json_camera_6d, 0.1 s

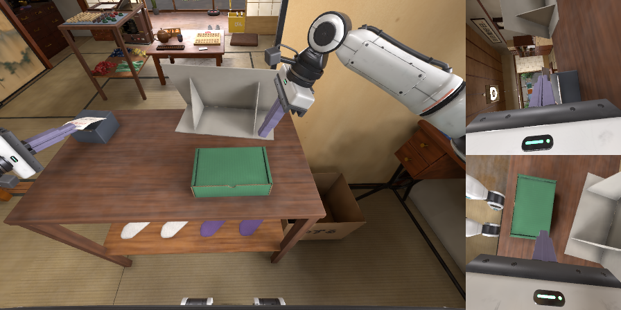R 87 -65 519, -34 59 73, -3 -78 62, 0. L -510 -84 578, 42 -58 70, -2 76 65, 0. Base. Head 0 50. Camera 1277, 0 -64 -77
{"right": {"position": [0.087, -0.065, 0.519], "rotation": [-0.942, -0.188, -0.279, -0.028, -0.783, 0.621], "gripper": 0.000}, "left": {"position": [-0.510, -0.084, 0.578], "rotation": [0.906, 0.287, -0.311, -0.019, 0.762, 0.647], "gripper": 0.000}, "base": [0.000, 0.000, 0.000], "head": [0.000, 0.873]}

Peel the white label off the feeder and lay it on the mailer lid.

{"right": {"position": [0.086, -0.065, 0.519], "rotation": [-0.942, -0.187, -0.279, -0.028, -0.783, 0.621], "gripper": 0.000}, "left": {"position": [-0.461, -0.068, 0.561], "rotation": [0.906, 0.295, -0.304, -0.019, 0.745, 0.667], "gripper": 0.000}, "base": [0.000, 0.000, 0.000], "head": [-0.003, 0.872]}
